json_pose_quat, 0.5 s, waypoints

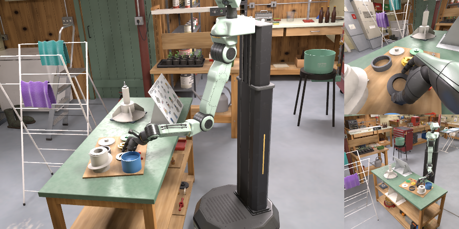R 702 2 32, 62 -6 -79, -11 -99 -1, 48, tips 20 10 149, 20 102 150, 8 53 90, -13 48 80. Base. Camera 888 1737 982, -25 -89 -39, -95 30 -7
{"arm": {"position": [0.702, 0.002, 0.032], "rotation": [0.015, 0.943, -0.052, 0.327], "gripper": 0.048, "thumb": [0.020, 0.010, 0.149], "index": [0.020, 0.102, 0.150], "middle": [0.008, 0.053, 0.090], "ring": [-0.013, 0.048, 0.080]}, "base": [0.000, 0.000, 0.000]}

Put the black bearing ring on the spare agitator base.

{"arm": {"position": [0.702, 0.002, 0.030], "gripper": 0.049}}
